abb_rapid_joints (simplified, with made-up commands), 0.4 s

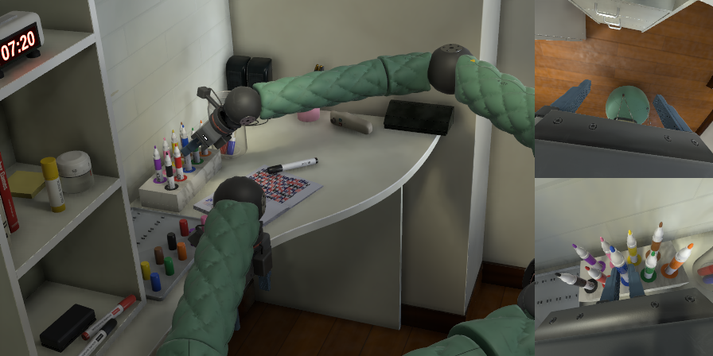R joints 93 47 -95 87 55 -50 51, 1040 -306 861, 77 5 -64, 7 -100 0, 15. L joints 89 53 -79 126 95 -98 74, 613 187 866, 0 0 -100, 0 -100 0, 110. Torso joints 457. Base. Camera 9 1191 1768, 42 -77 -49, -89 -45 -7
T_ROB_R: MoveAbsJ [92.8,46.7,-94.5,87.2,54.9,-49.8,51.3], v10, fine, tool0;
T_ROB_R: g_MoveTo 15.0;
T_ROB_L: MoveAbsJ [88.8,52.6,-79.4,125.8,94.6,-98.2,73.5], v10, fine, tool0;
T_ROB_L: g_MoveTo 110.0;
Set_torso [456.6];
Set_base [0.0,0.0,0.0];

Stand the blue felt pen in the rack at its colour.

T_ROB_R: MoveAbsJ [92.0,46.7,-94.5,87.2,54.0,-49.4,51.8], v30, fine, tool0;
T_ROB_R: g_MoveTo 0.0;
